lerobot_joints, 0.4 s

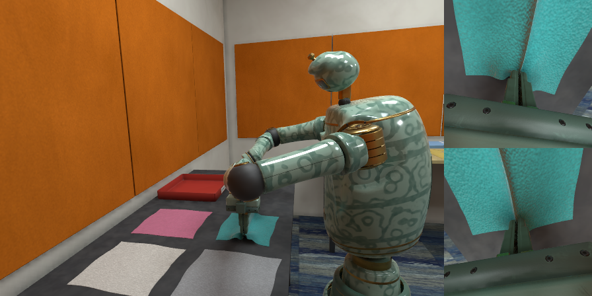R joints 90 30 -98 112 105 -98 25, 426 -95 36, 0 0 -100, 100 -2 0, 2. L joints 89 31 -97 112 105 -97 20, 431 96 36, 0 -1 -100, -100 3 0, 2. Torso joints 257. Base. Camera 244 1041 493, 26 -95 -17, -97 -25 -5
{"right_j1.pos": 89.7, "right_j2.pos": 30.3, "right_j3.pos": -97.8, "right_j4.pos": 112.4, "right_j5.pos": 105.3, "right_j6.pos": -97.9, "right_j7.pos": 24.8, "right_grip.pos": 2, "left_j1.pos": 89.5, "left_j2.pos": 30.7, "left_j3.pos": -97.3, "left_j4.pos": 111.5, "left_j5.pos": 105.1, "left_j6.pos": -97.0, "left_j7.pos": 20.2, "left_grip.pos": 2, "t1.pos": 256.7, "forward.pos": 0.0, "left.pos": 0.0, "turn_left.pos": 0.0}

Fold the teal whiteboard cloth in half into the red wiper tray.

{"right_j1.pos": 90.5, "right_j2.pos": 30.4, "right_j3.pos": -97.7, "right_j4.pos": 112.7, "right_j5.pos": 106.3, "right_j6.pos": -98.4, "right_j7.pos": 25.0, "right_grip.pos": 2, "left_j1.pos": 90.3, "left_j2.pos": 30.7, "left_j3.pos": -97.3, "left_j4.pos": 111.8, "left_j5.pos": 106.1, "left_j6.pos": -97.5, "left_j7.pos": 20.5, "left_grip.pos": 1, "t1.pos": 256.7, "forward.pos": 0.0, "left.pos": 0.0, "turn_left.pos": 0.0}
